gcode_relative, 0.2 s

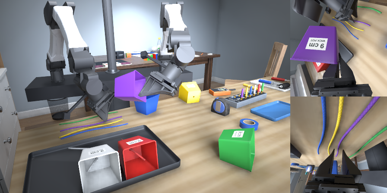R 408 -108 18, -20 52 -83, -94 -35 0, 24. L 519 26 142, 13 -68 -73, -71 45 -55, 1. Camera 1145 -143 364, -90 26 -34, 29 96 -3

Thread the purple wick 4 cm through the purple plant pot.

T1 G91 G1 X-0.1 Y0.2 Z-4.7
T2 G91 G1 X0.0 Y0.0 Z0.0 A0.0 B0.0 C0.0 S0.0
